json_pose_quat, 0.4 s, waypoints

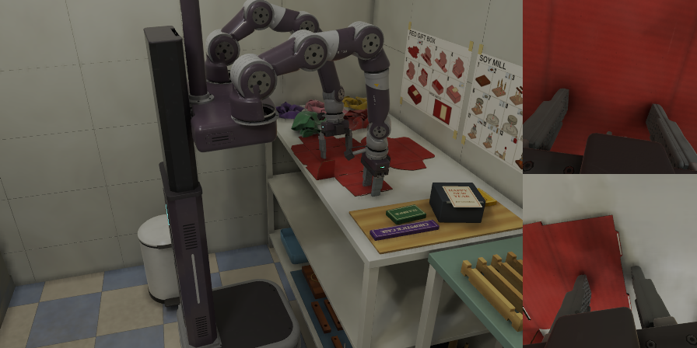R 450 -167 15, 1 9 -100, -1 -100 -9, 50. L 451 109 17, 0 -20 -98, -100 0 0, 94. Base. Camera -244 -1321 768, 24 85 -47, 96 -29 -3
{"right": {"position": [0.450, -0.167, 0.015], "rotation": [0.045, -0.999, 0.005, -0.004], "gripper": 0.050}, "left": {"position": [0.451, 0.109, 0.017], "rotation": [0.071, 0.704, -0.703, 0.071], "gripper": 0.094}, "base": [0.000, 0.000, 0.000]}

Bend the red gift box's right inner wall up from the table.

{"right": {"position": [0.452, -0.158, 0.013], "rotation": [0.045, -0.999, 0.001, -0.004]}, "left": {"position": [0.451, 0.107, 0.011], "rotation": [0.075, 0.704, -0.703, 0.071]}}
